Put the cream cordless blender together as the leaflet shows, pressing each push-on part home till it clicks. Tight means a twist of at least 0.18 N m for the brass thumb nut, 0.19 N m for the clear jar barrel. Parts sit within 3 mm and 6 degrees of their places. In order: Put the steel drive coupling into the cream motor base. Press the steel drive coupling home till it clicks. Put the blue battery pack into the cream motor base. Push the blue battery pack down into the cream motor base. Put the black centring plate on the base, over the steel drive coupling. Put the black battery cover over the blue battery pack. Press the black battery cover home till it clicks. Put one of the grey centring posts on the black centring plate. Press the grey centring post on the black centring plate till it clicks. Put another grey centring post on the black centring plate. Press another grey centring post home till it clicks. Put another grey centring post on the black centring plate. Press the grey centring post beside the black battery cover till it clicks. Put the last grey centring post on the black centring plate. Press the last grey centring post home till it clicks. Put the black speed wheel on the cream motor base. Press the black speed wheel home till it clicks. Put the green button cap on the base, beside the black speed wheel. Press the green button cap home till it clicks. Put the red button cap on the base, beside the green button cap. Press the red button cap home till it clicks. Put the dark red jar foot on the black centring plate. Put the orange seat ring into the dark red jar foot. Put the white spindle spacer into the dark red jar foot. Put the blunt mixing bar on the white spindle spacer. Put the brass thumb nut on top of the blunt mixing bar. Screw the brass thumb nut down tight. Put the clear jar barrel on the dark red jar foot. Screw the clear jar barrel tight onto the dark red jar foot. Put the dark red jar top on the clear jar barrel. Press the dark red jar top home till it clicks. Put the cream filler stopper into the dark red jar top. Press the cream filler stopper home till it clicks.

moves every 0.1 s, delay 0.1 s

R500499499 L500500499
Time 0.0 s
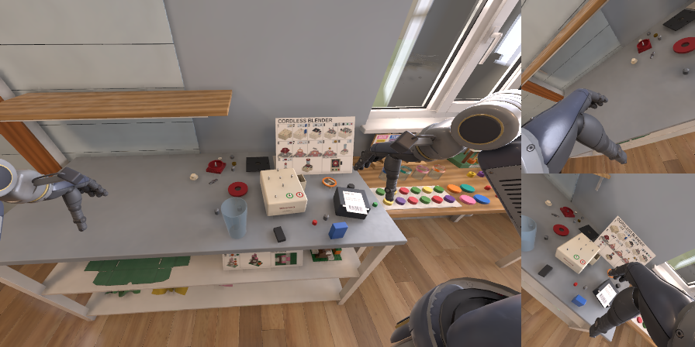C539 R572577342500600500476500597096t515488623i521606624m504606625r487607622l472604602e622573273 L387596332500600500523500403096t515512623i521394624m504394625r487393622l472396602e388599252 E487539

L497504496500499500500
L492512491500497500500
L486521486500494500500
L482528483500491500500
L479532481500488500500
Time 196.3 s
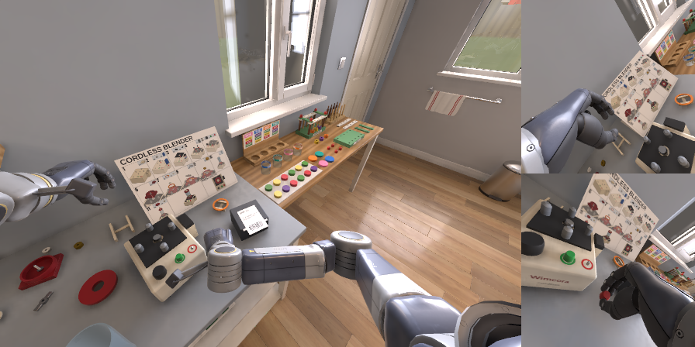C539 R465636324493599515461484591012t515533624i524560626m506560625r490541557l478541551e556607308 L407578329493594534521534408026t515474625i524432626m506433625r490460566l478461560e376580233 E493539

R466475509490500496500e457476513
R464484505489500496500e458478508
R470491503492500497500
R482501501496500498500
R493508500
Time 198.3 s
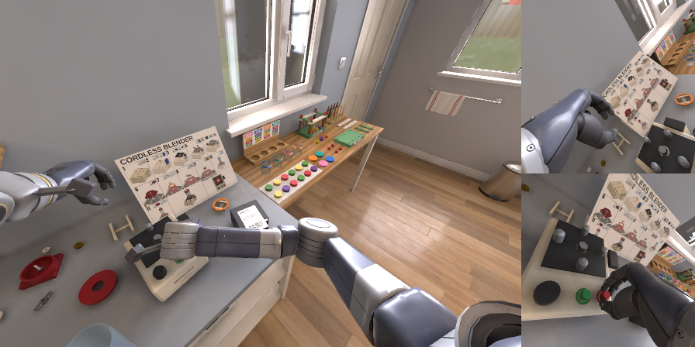C539 R446635327500600501461499592012t515533624i524560626m506560625r490542556l478541551e534599311 L408578329493594534521534408026t515474625i524432626m506433625r490460566l478461560e377579233 E493539

Rt500504499i500498499m500498499
R501499499t500499500i500501500m500501500r500499500
R501497499t500498500i500502500m500502500r500499500
R501493499t500497500i499503500m500503500
R501490499t500496500i500504500m500504500
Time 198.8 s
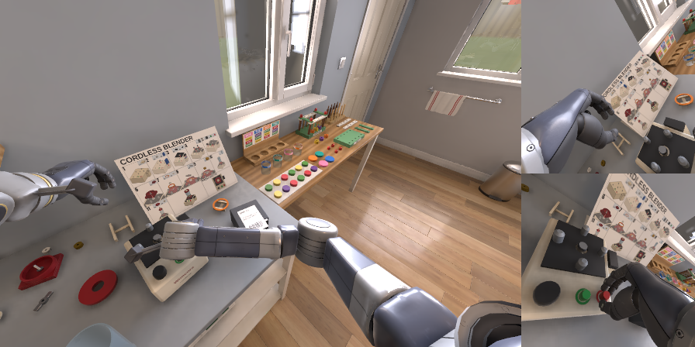C539 R446634327500600501461499592016t515531624i524562626m506561625r490542556l478541551e534599311 L408578329493594533521534408026t515474625i524432626m506433625r490460566l478461560e376579233 E493539

R501489500t500496500i500506500m500505500r500500503l500500503
R500490502i500504500m500504500r500499504l500499503
R499494506r500499507l501498506
R498498510499500501500l500499504e500495503
R498500511r500499504l500500503e499494503
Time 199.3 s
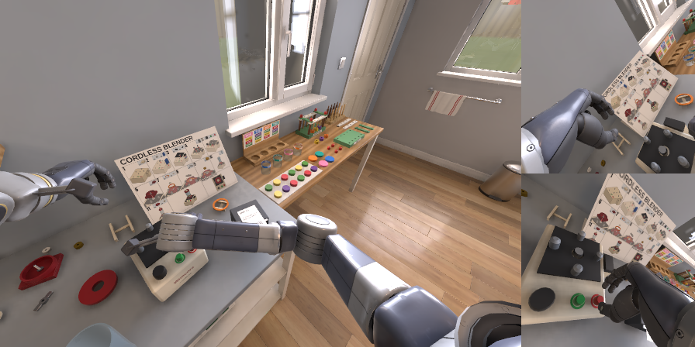C539 R446630329500600501461500592026t515527624i524568626m506567625r490541562l479540556e533597312 L408578329493594534521534408026t515474625i524432626m506433625r490460566l478461560e376579233 E493539

R499500510r500500502l500500502
R499503506r500500502
R501507501
R502509499l500500501
R503513499
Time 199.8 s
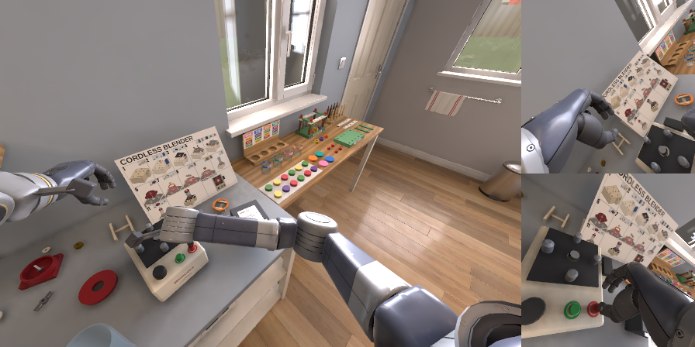C539 R444631333499600500461500592026t515527624i524568626m506567625r490540566l478540558e533596313 L408578329493594534521534408026t515474625i524432626m506433625r490460566l478461560e376580234 E493539

R503517499
R503519500
R503520500t501498501l501499501
hold
Rt501498502
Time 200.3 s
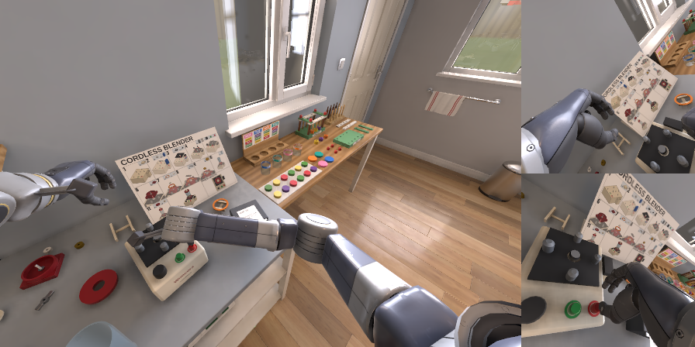C539 R444632334498600499460500592025t514528623i524568626m506567625r490540566l479539560e533596314 L407578329493594534521535409026t515474625i524432626m506433625r490460566l478461560e376580235 E493539

Rt501497502
R503518500
R502510499t502497502
R501500499
R504489500t501496502
R512478499e507492506
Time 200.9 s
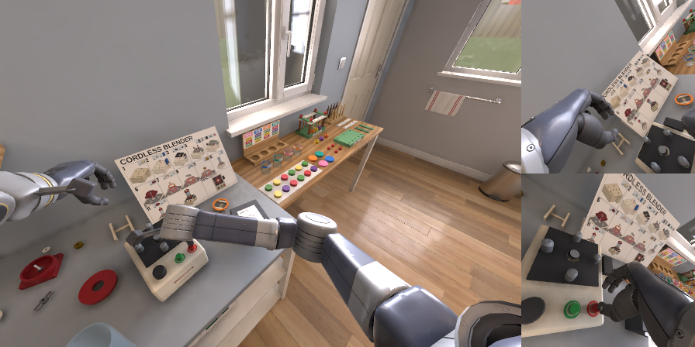C539 R445631333500600499461501592027t516526625i524568626m506567625r490540566l479539560e533596313 L407578329493594533521534408026t515474625i524432626m506433625r490460566l478461560e376580233 E493539

R529472501503502501500t499501500e521493509
R543474503504503501500t499502499
R549477505503503501500
R550479506503504501500
R550480506504504501500e539501500
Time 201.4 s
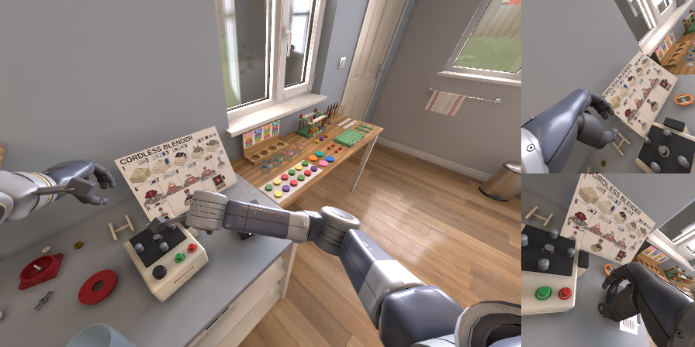C539 R464617336498600504465495593026t515526625i524568626m506567625r490540566l479539560e546595316 L408577329493594534521534408026t515474625i524432626m506433625r490460566l478461560e376579234 E493539

R550480505504504501500e540500498
R550480505504504501500e539500495
R550480505504505501500e538500493
R551481506504505500500e537500491
R550481506504504500500e537500488
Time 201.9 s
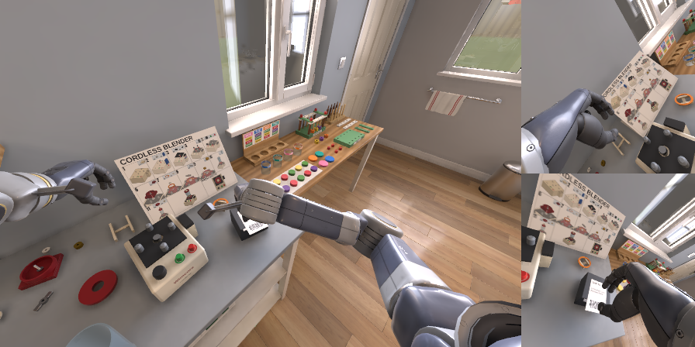C539 R491607340496599513473487595026t515526625i524568626m506567625r490540566l479539560e568596314 L407577329493594534521534408026t515474625i524432626m506433625r490460566l478461560e376579233 E493539

R549481505504505501500e536500485
R549480505505505501500e535501483
R550481505505505501500e534501480
R550481505504505500500e533499479
R549481505504504500500e531500476
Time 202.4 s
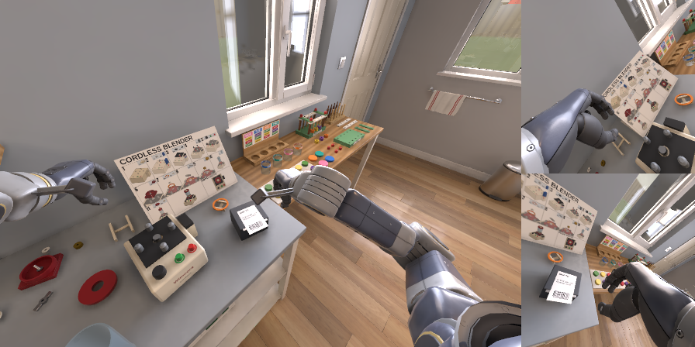C539 R518596344495598522482478596026t515526625i524568626m506567625r490540566l479539560e588596305 L407577329493594534521534408026t515474625i524432626m506433625r490460566l478461560e376579233 E493539

R549481506505504500500e528502474
R549481506504505500500e526502474
R549480505504504501500e522501473
R549480505504504501500e520501473
R548481505504504500500
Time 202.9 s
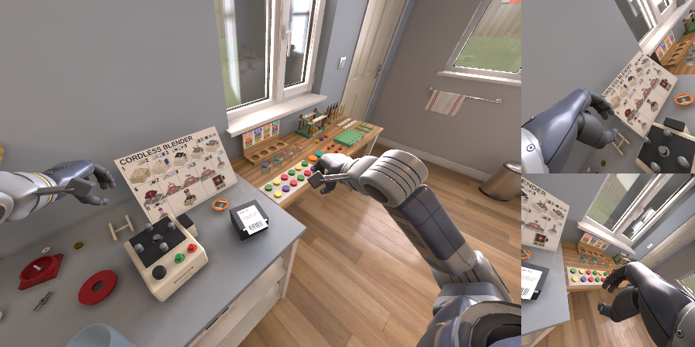C539 R546585349496595530490470595026t515526625i524568626m506567625r490540566l479539560e604597291 L407577329493594534521534408026t515474625i524432626m506433625r490460566l478461560e376579233 E493539

R542484505503503500500
R534487504502502500500
R524490502
R516493501501501500500
R509497500
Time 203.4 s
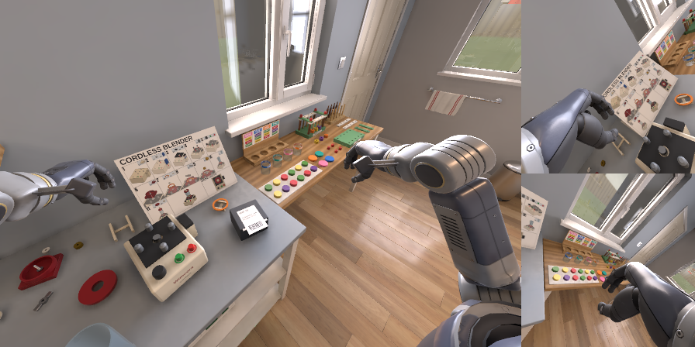C539 R564577352498594534494466594026t515526625i524568626m506567625r490540566l479539560e610597281 L407577329493594533521534408026t515474625i524432626m506433625r490460566l478461560e376580233 E493539

hold
hold
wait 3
R499499499
hold
hold
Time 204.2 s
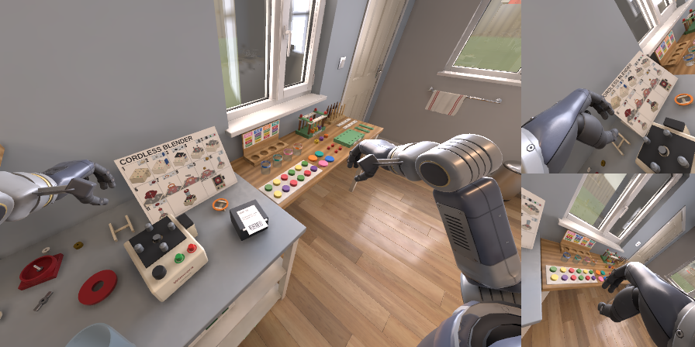C539 R566577352498594534495466594026t515526625i524568626m506567625r490540566l479539560e611597280 L407577329493594533521534408026t515474625i524432626m506433625r490460566l478461560e376580233 E493539

R500500498
hold
E502500
E518500
E548500
E581500
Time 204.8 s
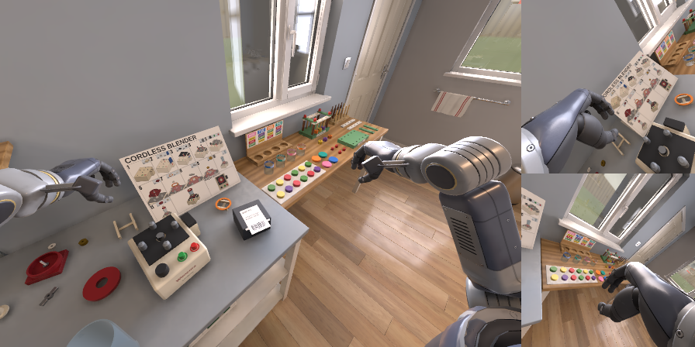C539 R571577349499594534499466594026t515526625i524568626m506567625r490540566l479539560e613597276 L411577333494594534517534408026t515474625i524432626m506433625r490460566l478461560e376580239 E495539

E604500
E610500
E596500
E565500
hold
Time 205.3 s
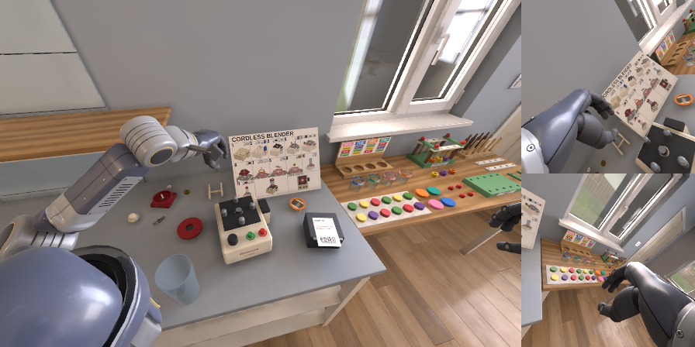C539 R621577299516594530546466582026t515526625i524568626m506567625r490540566l479539560e621597214 L475577364512594532469534411026t515474625i524432626m506433625r490460566l478461560e397580301 E525539

hold
hold
hold
hold
hold
L493508506500498500500t500501500i499499500m500498500
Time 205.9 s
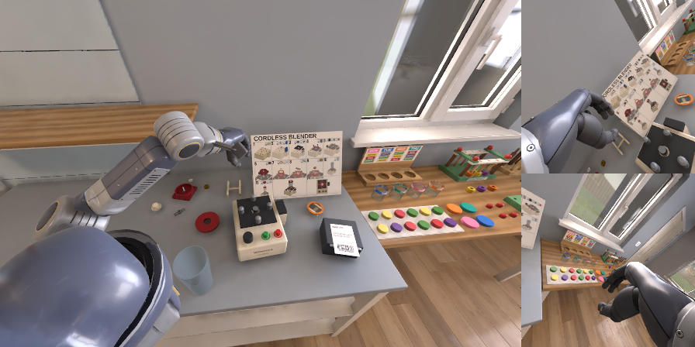C539 R626577289519594529552466578026t515526625i524568626m506567625r490540566l479539560e619597205 L485577366514594531462534414026t515474625i524432626m506433625r490460566l478461560e403580309 E530539

L486518514499496500500t500510500i499491500m500490500
L480528520499494500500t500518500i500483500m500482500
L476536522500492500500t500524500i500476500m500476500e498525481
L475541520501491500500t500526500i500474500m500474500e499528477
L475543518502490500500t500521499i500481499m500480500e502530475
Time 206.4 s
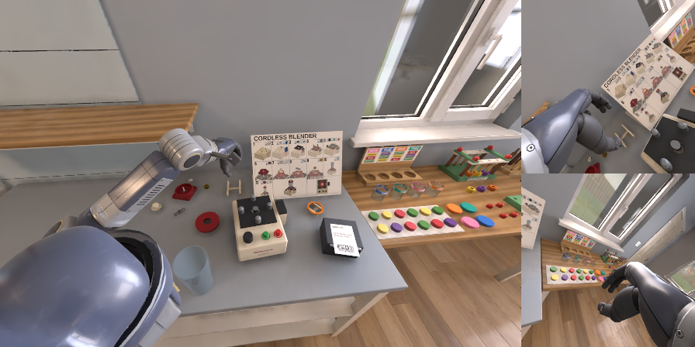C539 R626577289519594529552466578026t515526625i524568626m506567625r490540566l479539560e619597205 L476592376511594531471533410068t515494625i524411626m506411626r490460566l478461560e402588302 E530539

L475544515502489500500i500490498e506531475
L476545512501489500500e509531476
L476546511500488500500e511529479
L476546511499487501500e513526482
L474545511498486501500e514522487
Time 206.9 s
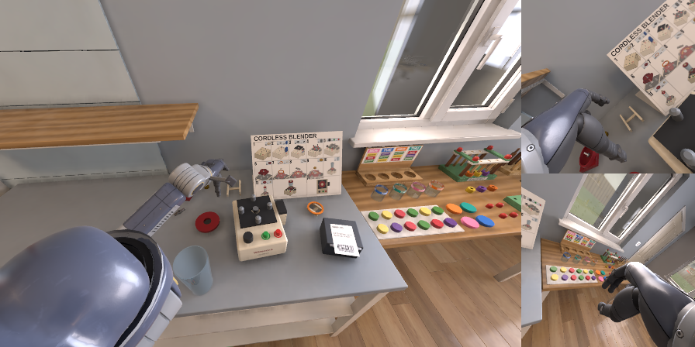C539 R626577289519594529552466578026t515526625i524568626m506567625r490540566l479539560e619597205 L462618384504594534492534406096t515510623i523400626m506396626r490460566l478461560e406605289 E530539

L473543512496485500500e514517493
L471541513494484500500e512512500
L469538513493483500500e510507506
L465531515492483499500e506501512
L461524517491484498500e503495518
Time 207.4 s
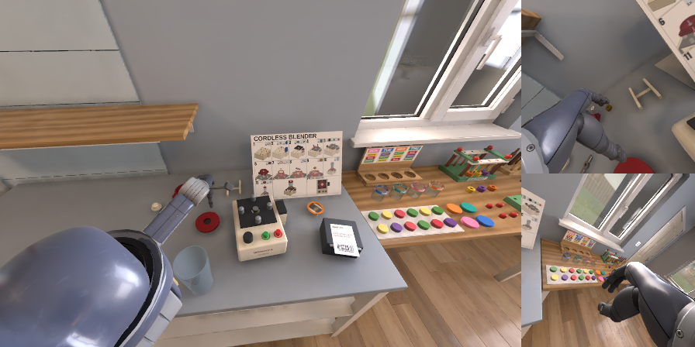C539 R626577289519594529552466578026t515526625i524568626m506567625r490540566l479539560e619597205 L445641391495597524520524405096t515511623i523400626m506396626r490460566l478461560e413614286 E530539

L458514520491484497500e499488523
L455504521491484497500e497482527
L453494522492485497500e496478529
L453488522493486497500e497475529
L460487519495489497500e498477524
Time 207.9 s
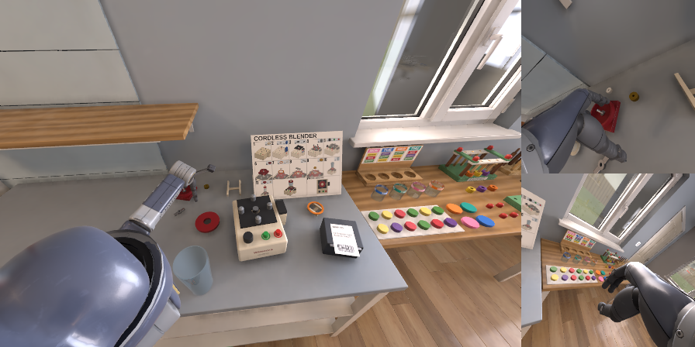C539 R626577289519594529552466578026t515526625i524568626m506567625r490540566l479539560e619597205 L420645402497600505549506413096t515511623i523400626m506396626r490460566l478461560e412606299 E530539

L469489514497492498500e500482518
L480497509499494499500e502490512
L489505504500497500500
L495505501500499500500
hold
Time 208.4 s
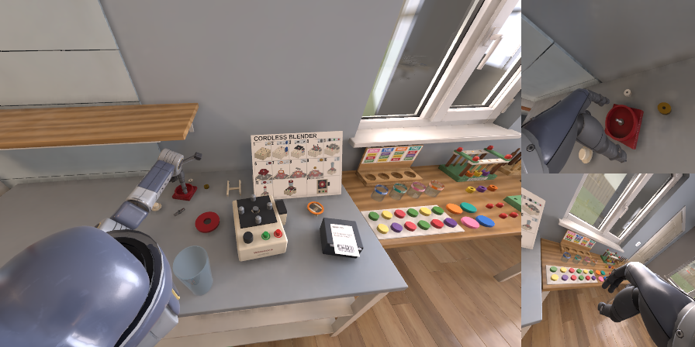C539 R626577289519594529552466578026t515526625i524568626m506567625r490540566l479539560e619597205 L408644407500600500559500419096t515511623i523400626m506396626r490460566l478461560e412598307 E530539

hold
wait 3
L501500498
hold
L500499499
hold
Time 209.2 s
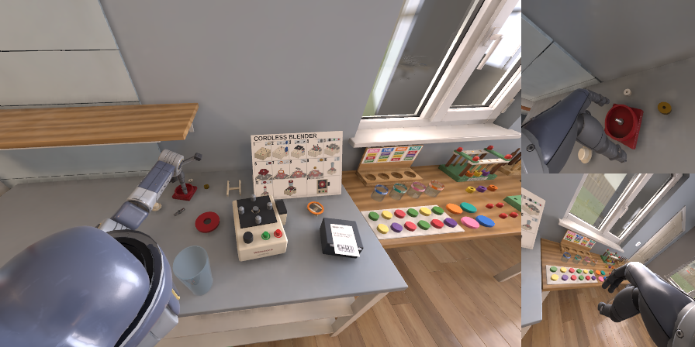C539 R626577289519594529552466578026t515526625i524568626m506567625r490540566l479539560e619597205 L408644407500600500559500419096t515511623i523400626m506396626r490460566l478461560e412599307 E530539

hold
L499505503
L498511507500501500500
L499516506
L500518502500501500500
L500515499
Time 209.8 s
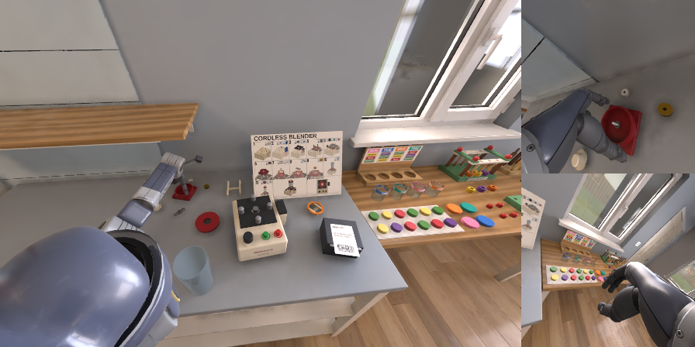C539 R626577289519594529552466578026t515526625i524568626m506567625r490540566l479539560e619597205 L407650410500600500558500419096t515511623i523400626m506396626r490460566l478461560e414599309 E530539

L500509499
L500504499
hold
hold
L500500499t500493501i500500499m500503500
Lt500492501i500501500m500504500
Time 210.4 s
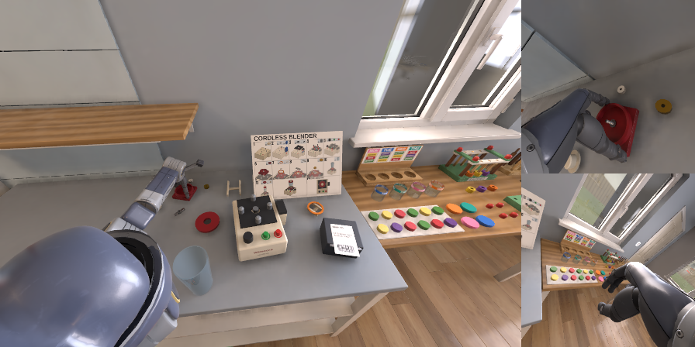C539 R626577289519594529552466578026t515526625i524568626m506567625r490540566l479539560e619597205 L407654410500600500558500419096t515510623i523400626m506396626r490460566l478461560e416601309 E530539

Lt500493501i500500499m500504500
Lt500495500m500504500
Lt500498500i501492498m500504500
Lt500501500m500504500
Lm500504500
Lm500505500
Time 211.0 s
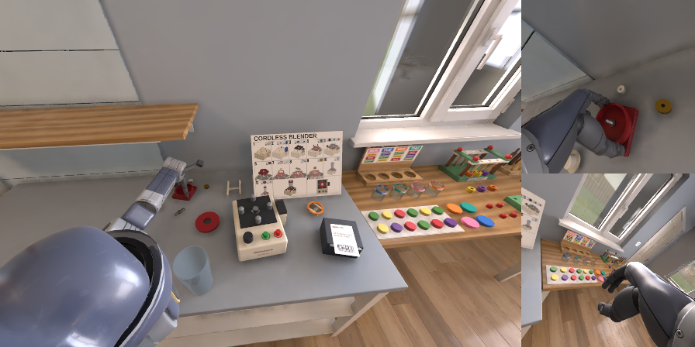C539 R626577289519594529552466578026t515526625i524568626m506567625r490540566l479539560e619597205 L407654410500600500558500419086t515502624i524399626m506403626r490460566l478461560e416601309 E530539

hold
Lm500505500
Lm500505500
Lm500505500
Lt500492501i499503501m500502500r500500499l500500499
Lt500482501i499508502m500505499r500500497l501500497
Lt500475501i499511503m500509499
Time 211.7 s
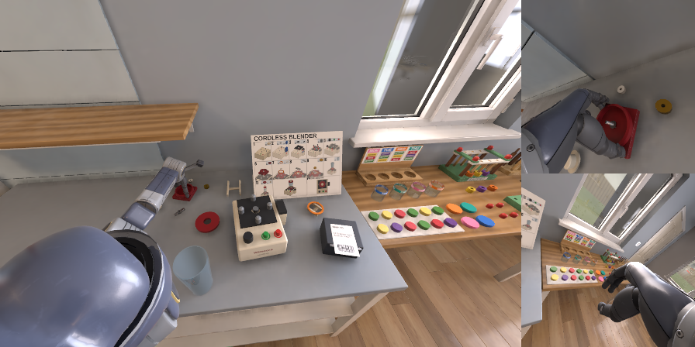C539 R626577289519594529552466578026t515526625i524568626m506567625r490540566l479539560e619597205 L407654410500600500558500419086t515504624i524397625m506409626r490460566l478461560e416601309 E530539

Lt500479501m500512499r500500497l501499497
Lt500481500i500507501m500517498r500500497l501499497
Lr500500497
Li500506501r500500497l500500498
Li500504501r500500497l500500498
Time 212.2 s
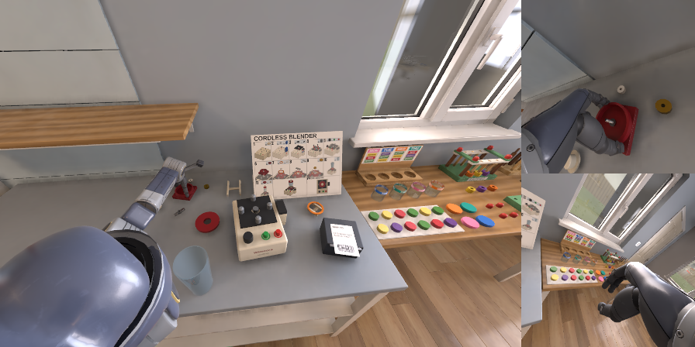C539 R626577289519594529552466578026t515526625i524568626m506567625r490540566l479539560e619597205 L407654410500600500558500419077t516499625i523405627m506407625r490460561l479460555e416601309 E530539

hold
L501497498t499480500m500515499r500499498l500499498
L503486497500502500500
L507474494501504500500e491495495
L522469483502509501500r499499499l500499499e487501485
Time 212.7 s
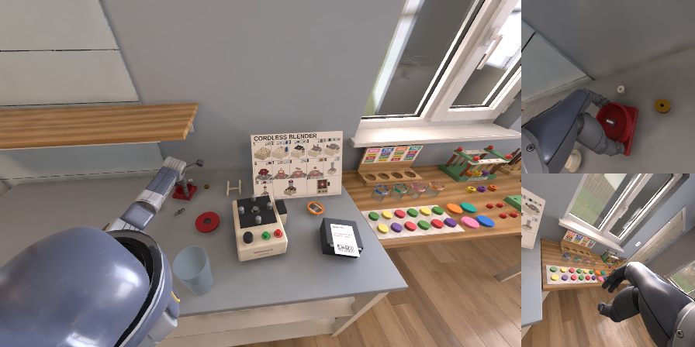C539 R626577289519594529552466578026t515526625i524568626m506567625r490540566l479539560e619597205 L408652410500600500557500418078t516499625i523405627m506407625r491459558l479459552e415600309 E530539

L539471472503513502500e489510476
L547474468505516502500e492513474
L549476469505518502500r500499499e495512476
L549476471505519502500e496509481
L549474474505520501500e496504487
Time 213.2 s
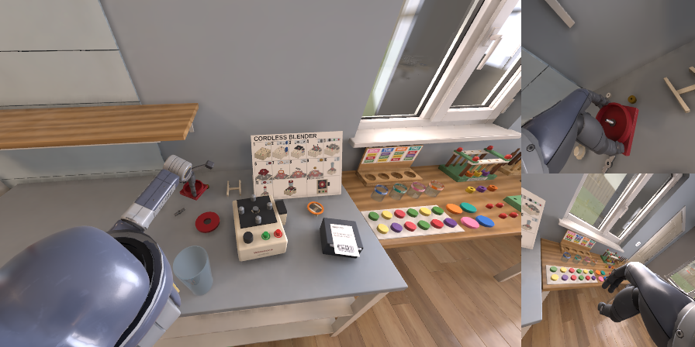C539 R626577289519594529552466578026t515526625i524568626m506567625r490540566l479539560e619597205 L428637397497600507534508406078t515499625i523405627m506407625r490458557l478458551e410605297 E530539

L548472476503521500500e495499494
L548470477501522500500e495493502
L549471478499522500500e496488511
L550473478497522500500e498485518
L551477478495522500500e500483523
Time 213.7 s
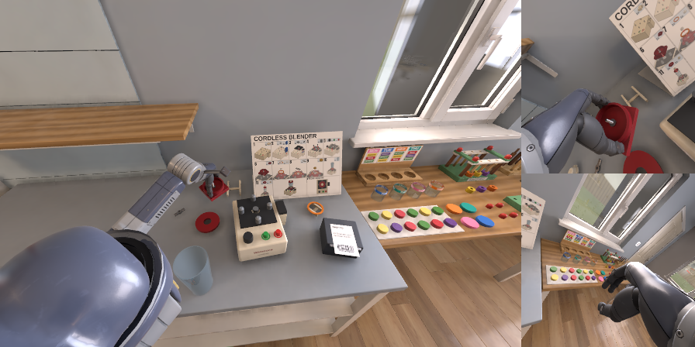C539 R626577289519594529552466578026t515526625i524568626m506567625r490540566l479539560e619597205 L455622385500599513495513401078t515499625i523405627m506407625r490458556l478458551e408604295 E530539

L552481477494522501500e506483528
L554489475494520501500e512487529
L553496474495518501500e515490527
L545501477496514501500
L534506481497510501500
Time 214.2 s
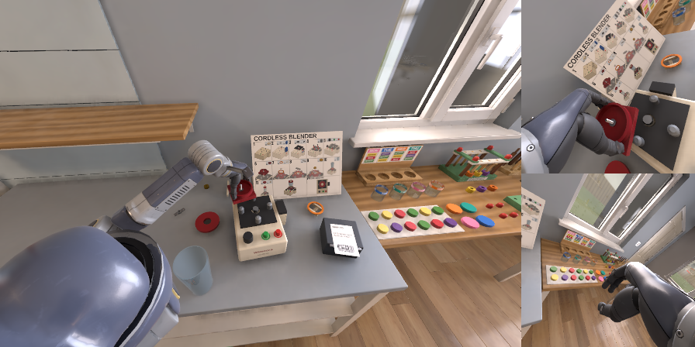C539 R626577289519594529552466578026t515526625i524568626m506567625r490540566l479539560e619597205 L485615372501600503457503410078t515499625i523405627m506407625r490458556l478458551e411596309 E530539

L521511488499507501500
L510512494500504500500
L503507497500502499500
hold
hold
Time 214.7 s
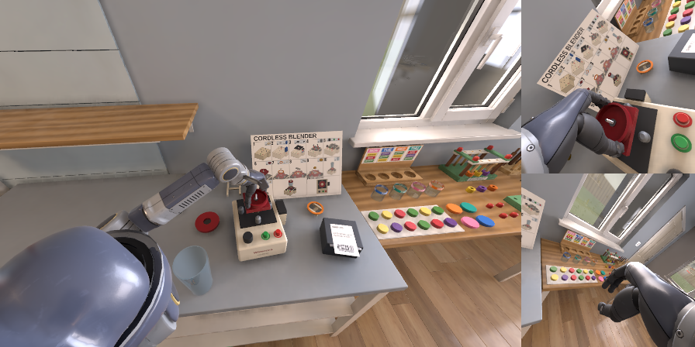C539 R626577289519594529552466578026t515526625i524568626m506567625r490540566l479539560e619597205 L496620366500600500446500416078t515499625i523405627m506407625r490458556l478458551e416598312 E530539

hold
L498504499500501499500
L497508499499502499500
L497508499499501499500
L498507499500501499500
